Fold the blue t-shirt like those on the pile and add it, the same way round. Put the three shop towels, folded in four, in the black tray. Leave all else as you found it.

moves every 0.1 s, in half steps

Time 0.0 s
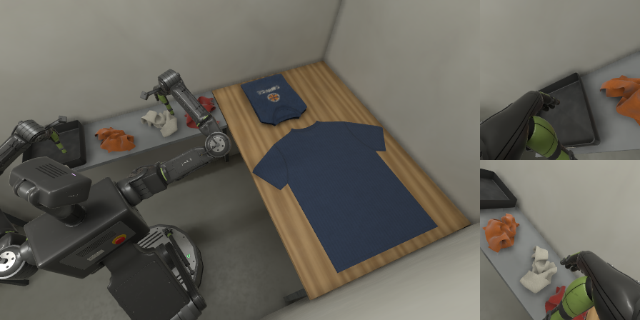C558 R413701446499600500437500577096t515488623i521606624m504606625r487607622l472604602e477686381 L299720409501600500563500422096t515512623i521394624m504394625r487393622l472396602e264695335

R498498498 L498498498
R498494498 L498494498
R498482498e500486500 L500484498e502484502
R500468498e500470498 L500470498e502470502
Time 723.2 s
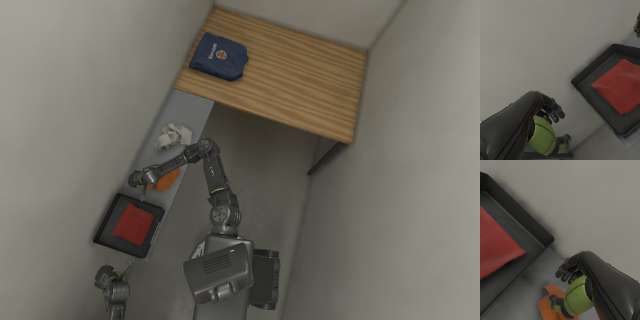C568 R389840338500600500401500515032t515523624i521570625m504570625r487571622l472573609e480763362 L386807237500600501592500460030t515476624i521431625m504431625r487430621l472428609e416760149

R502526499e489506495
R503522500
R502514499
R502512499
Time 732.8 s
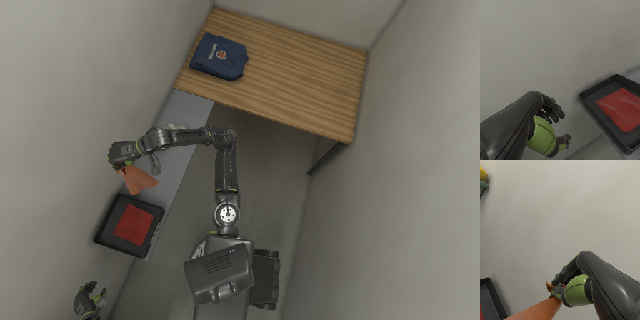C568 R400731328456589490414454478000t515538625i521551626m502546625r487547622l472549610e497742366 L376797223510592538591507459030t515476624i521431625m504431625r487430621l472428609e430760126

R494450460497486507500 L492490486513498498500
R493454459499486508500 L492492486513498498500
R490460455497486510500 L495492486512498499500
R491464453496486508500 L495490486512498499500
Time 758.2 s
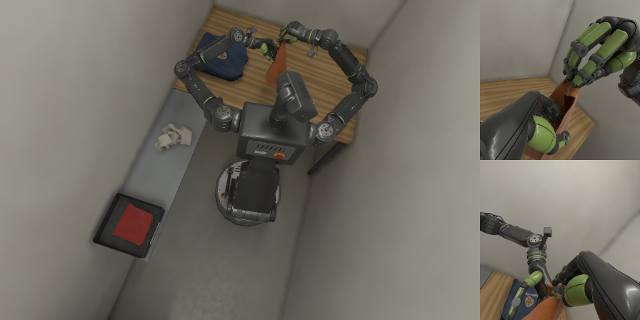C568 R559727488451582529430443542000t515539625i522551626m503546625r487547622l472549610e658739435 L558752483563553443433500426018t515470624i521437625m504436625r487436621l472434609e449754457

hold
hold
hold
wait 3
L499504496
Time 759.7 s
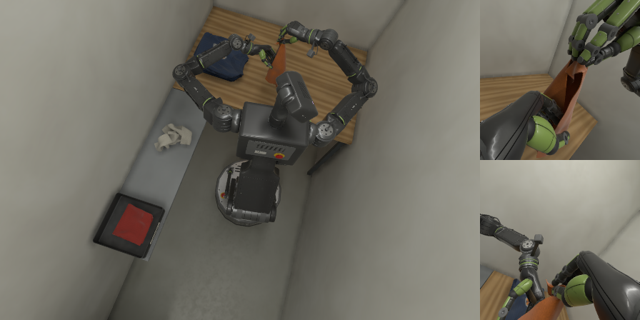C568 R559727488451582529430443542000t515539625i522551626m503546625r487547622l472549610e658739435 L557761481563553443433500426018t515470624i521437625m504436625r487436621l472434609e447758454

L499526491e493506493
L497526492
L497524492
L498526494
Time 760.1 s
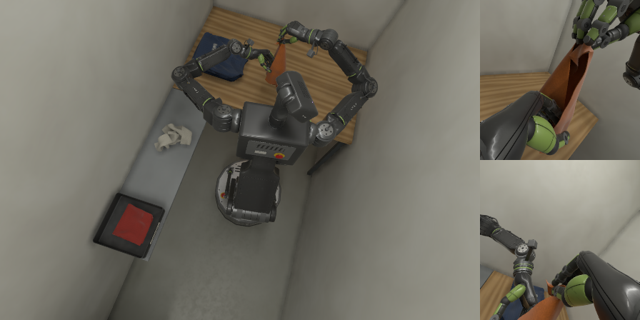C568 R559727488451582529430443542000t515539625i522551626m503546625r487547622l472549610e658739435 L557767480563553443433500426018t515470624i521437625m504436625r487436621l472434609e446760453

L498526494
L498526494
L498526494
L498524494
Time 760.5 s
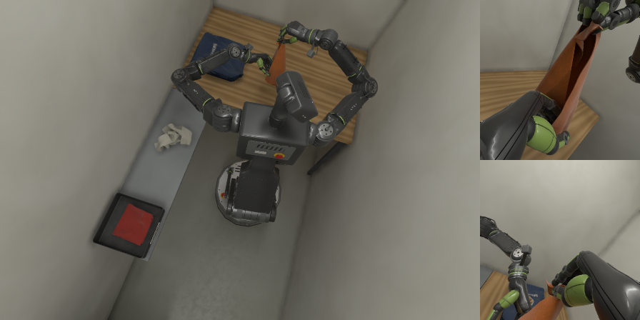C568 R559727488451582529430443542000t515539625i522551626m503546625r487547622l472549610e658739435 L556772479563553443433500426018t515470624i521437625m504436625r487436621l472434609e445763451

L498526494
L498526494
L497526495
L497526495
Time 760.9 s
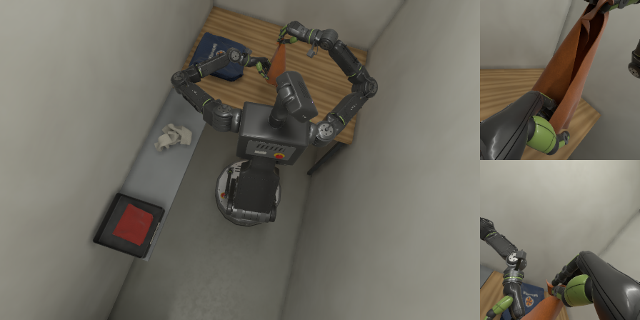C568 R559727488451582529430443542000t515539625i522551626m503546625r487547622l472549610e658739435 L556779479563553443433500426018t515470624i521437625m504436625r487436621l472434609e444766450

L497526495
L498524497
L498520497
L499516496
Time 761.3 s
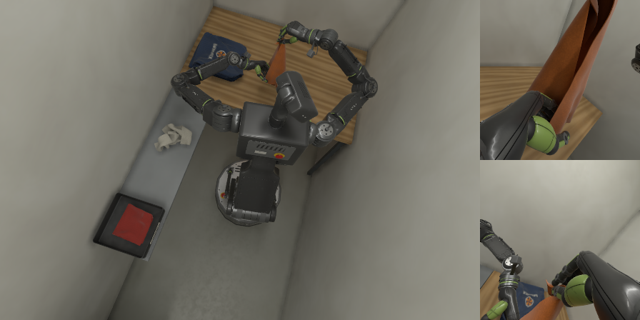C568 R559727488451582529430443542000t515539625i522551626m503546625r487547622l472549610e658739435 L555785478563553443433500426018t515470624i521437625m504436625r487436621l472434609e444768448

L500512497
L500506497
hold
hold
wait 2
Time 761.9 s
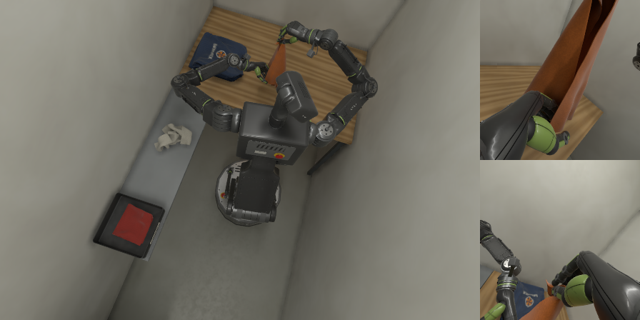C568 R559727488451582529430443542000t515539625i522551626m503546625r487547622l472549610e658739435 L555786478563553443433500426018t515470624i521437625m504436625r487436621l472434609e444769448

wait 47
Lt500496500i500504500m500505500r500504500l500506500
hold
Lt500496500i500505500m500505500r500504500l500506500
Lt500496500i500505500m500505500r500504500l500506500
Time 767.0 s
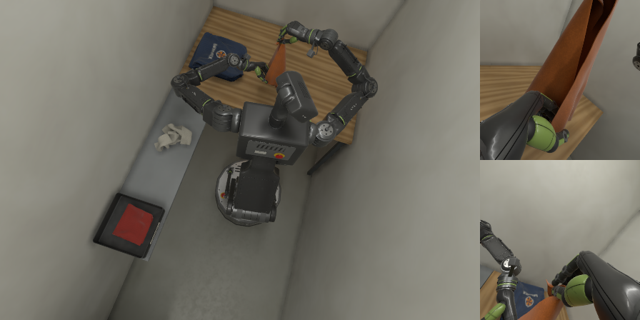C568 R559727488451582529430443542000t515539625i522551626m503546625r487547622l472549610e658739435 L555786478563553443433500426010t515466624i521441625m504441625r487440621l472440609e444769448

Li500505500m500505500r500504500l500506500
Lt500496500i500505500m500505500r500504500l501506500
Lt500496500i500505500m500505500r500504500l501506500
Li500505500m500505500r500504500l500505500
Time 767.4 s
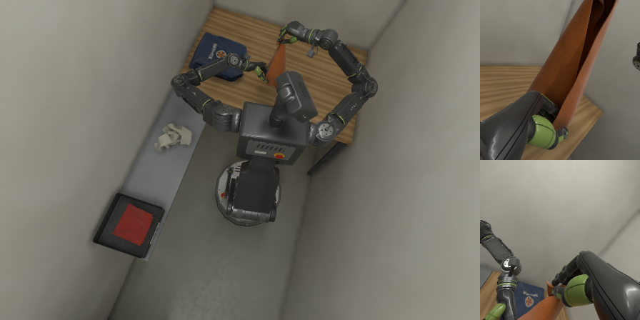C568 R559727488451582529430443542000t515539625i522551626m503546625r487547622l472549610e658739435 L555786478563553443433500426000t515462624i521447626m504448626r487445621l472448610e444769448

Lt500496500i500506499m500505500r500505500
Lt500495500m500504500r501505500
Lt500493499r501505500
Lt501488496i499507497m500504498
